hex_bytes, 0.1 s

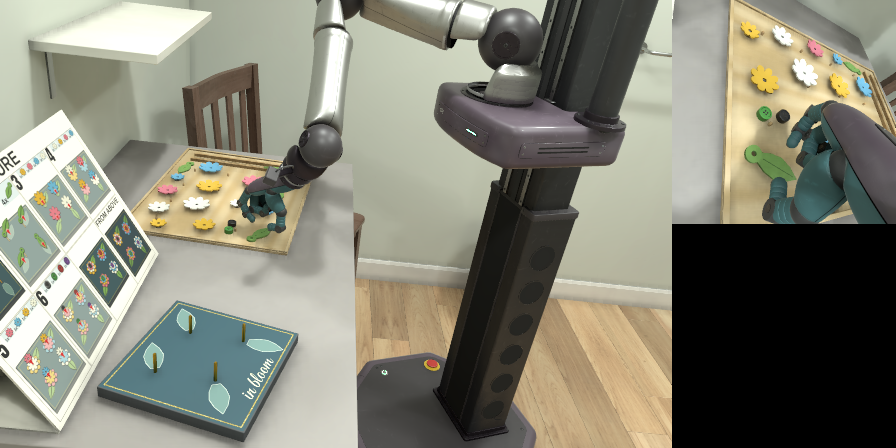R -86 586 1038, 0 100 0, -82 0 57, 21, tips 17 22 106, 17 72 108, 6 43 74, -10 40 66, -22 39 60. Base. Camera 1429, 5 48 88, 99 -11 0

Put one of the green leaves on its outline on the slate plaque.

7FA80282C800800800C7E800800800800800800800800800800800800800800800800800800
